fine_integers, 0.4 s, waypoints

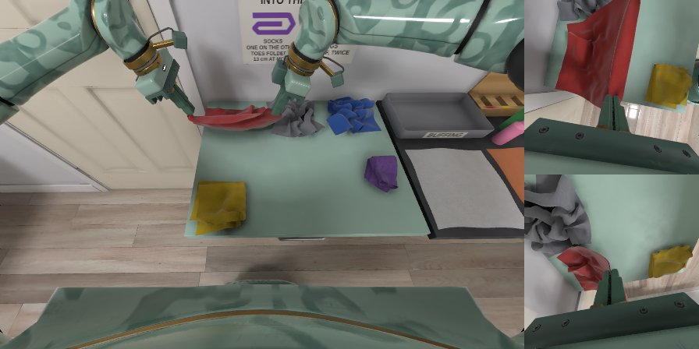R 565 -37 912, 0 33 -94, -100 -1 -1, 2. L 565 187 915, 1 -35 -93, -100 0 -1, 1. Base. Head 0 60. Camera 169 0 1271, 50 0 -87, 0 -100 0
56522,-3673,91193,-20463,20215,3456,221,56537,18675,91495,20263,-20298,3825,94,0,0,0,-13,10518

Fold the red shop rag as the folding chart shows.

54018,-4124,97394,-20569,19314,3413,99,53833,18324,97768,20239,-20279,3774,28,2,42,1,-13,10532
